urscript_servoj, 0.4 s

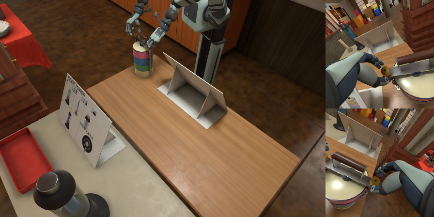R joints 136 22 52 114 37 8 7, 516 -20 256, 1 37 -93, 100 3 2, 36, tips 12 15 105, 20 64 105, 6 64 105, -8 34 55. L joints 148 21 46 131 57 11 51, 479 132 256, 22 -30 -93, -82 -57 -1, 36, tips 13 -15 104, 20 -64 105, 5 -64 105, -8 -34 55. Torso joints 699. Base. Camera 929 1106 979, -31 -55 -77, -89 46 2
servoj([2.3679, 0.3878, 0.9134, 1.9900, 0.6418, 0.1321, 0.1205]) # right
rq_move(141) # right
set_thumb([0.012, 0.015, 0.105]) # right
set_index([0.020, 0.064, 0.105]) # right
set_middle([0.006, 0.064, 0.105]) # right
set_ring([-0.008, 0.034, 0.055]) # right
servoj([2.5846, 0.3666, 0.7998, 2.2837, 0.9869, 0.1934, 0.8876]) # left
rq_move(143) # left
set_thumb([0.013, -0.015, 0.104]) # left
set_index([0.020, -0.064, 0.105]) # left
set_middle([0.005, -0.064, 0.105]) # left
set_ring([-0.008, -0.034, 0.055]) # left
set_torso([0.699])
set_base([0.000, 0.000, 0.0000])

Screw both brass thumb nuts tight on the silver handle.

servoj([2.5299, 0.4428, 0.8900, 2.0264, 0.7400, -0.0255, 0.0340]) # right
servoj([2.7345, 0.5533, 0.7628, 2.2740, 1.0057, 0.0167, 0.4880]) # left
set_index([0.020, -0.063, 0.105]) # left
set_middle([0.005, -0.063, 0.105]) # left
set_torso([0.698])
